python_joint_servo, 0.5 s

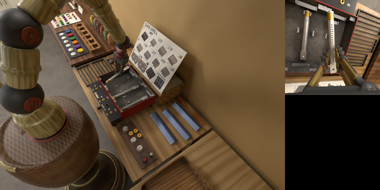R joints -9 30 27 97 33 28 -23, 565 156 166, -2 26 -97, -4 97 26, 17. Torso joints 397. Base. Camera 78 -542 946, 45 43 -78, 69 -72 0
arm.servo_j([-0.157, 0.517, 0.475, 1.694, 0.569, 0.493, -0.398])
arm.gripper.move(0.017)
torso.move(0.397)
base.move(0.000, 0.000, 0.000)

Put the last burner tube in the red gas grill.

arm.servo_j([-0.187, 0.554, 0.535, 1.683, 0.752, 0.341, -0.287])
arm.gripper.move(0.009)
